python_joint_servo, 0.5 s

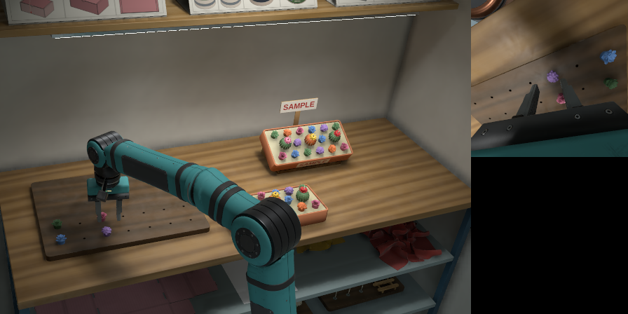R joints -34 9 93 0 78 34, 628 384 85, 0 -1 -100, -1 100 -1, 43. Base. Camera -756 440 1190, 81 -24 -54, -22 -97 10
arm.servo_j([-0.597, 0.156, 1.622, -0.006, 1.368, 0.591])
arm.gripper.move(0.043)
base.move(0.000, 0.000, 0.000)

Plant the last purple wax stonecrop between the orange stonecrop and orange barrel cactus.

arm.servo_j([-0.606, 0.167, 1.641, -0.001, 1.336, 0.599])
